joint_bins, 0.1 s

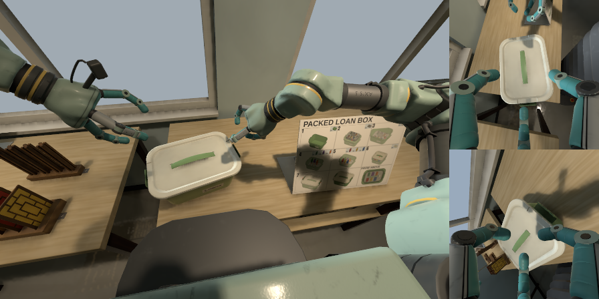R joints 96 52 -87 131 -126 74 51, 473 -114 1043, 43 43 -79, -84 -11 -52, 48, tips 0 -32 133, 28 16 133, -28 16 133. L joints 127 61 -109 121 -73 67 -109, 422 165 1141, 16 -60 -78, -84 -50 22, 92, tips 0 54 146, 46 -27 147, -47 -27 147. Torso joints 361. Base. Head -9 49. Camera 102 -9 1393, 65 -10 -75, -15 -99 0

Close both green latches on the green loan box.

128 127 128 128 128 128 128 87 128 128 128 128 128 128 128 128 128 128 128 128 127 128 128 127 166 128 128 128 128 128 128 128 128 128 128 128 128 128 128 128
